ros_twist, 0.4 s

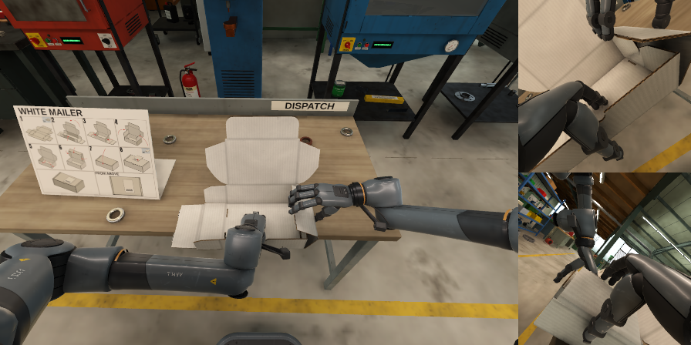R 452 -124 901, 0 65 -76, -1 76 65, 84, tips 17 -13 122, 27 87 125, 6 87 125, -16 89 121. L 408 2 818, -2 -3 -100, -100 7 2, 80, tips 17 2 124, 28 -94 127, 6 -95 122, -17 -91 121. Base. Head 0 50. Camera 123 1 1464, 65 0 -76, 0 -100 0

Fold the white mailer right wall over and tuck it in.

right_twist: {linear: {x: 0.000, y: 0.005, z: -0.007}, angular: {x: -0.09, y: -0.01, z: 0.00}}
right_gripper: {position: 0.066}
right_thumb: {thumb_x: 0.000, thumb_y: 0.044, thumb_z: 0.010}
right_index: {index_x: -0.002, index_y: -0.016, index_z: 0.000}
right_middle: {middle_x: 0.000, middle_y: -0.008, middle_z: -0.001}
right_ring: {ring_x: 0.003, ring_y: -0.013, ring_z: 0.000}
left_twist: {linear: {x: 0.000, y: 0.000, z: 0.000}, angular: {x: 0.00, y: 0.00, z: 0.00}}
left_gripper: {position: 0.079}
left_thumb: {thumb_x: 0.000, thumb_y: 0.000, thumb_z: 0.000}
left_index: {index_x: 0.000, index_y: 0.000, index_z: 0.000}
left_middle: {middle_x: 0.000, middle_y: 0.000, middle_z: 0.000}
left_ring: {ring_x: 0.000, ring_y: 0.000, ring_z: 0.000}
cmd_vel: {linear: {x: 0.000, y: 0.000}, angular: {z: 0.000}}
head: {pan: 0.00, tilt: 0.00}
